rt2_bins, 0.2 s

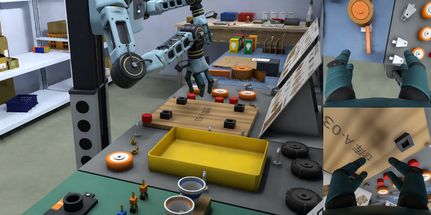R 370 -111 932, 16 13 -98, -59 81 1, 48, tips 19 -32 131, 19 32 131, -19 31 131, -19 -32 131. L 381 380 1036, 30 -8 -95, -11 -99 5, 112, tips 19 66 131, 19 -66 131, -19 -66 131, -19 66 131. Base. Camera 389 -1394 1316, -12 93 -34, 99 13 -1

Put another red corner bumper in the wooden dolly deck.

0 120 173 125 129 125 152 146 128 128 128 128 128 128 128 128 128 128 128 128 128 128 128 128 128 128 0 128 128 128 128 128 128 128 128 128 128 128 128 128 128 128
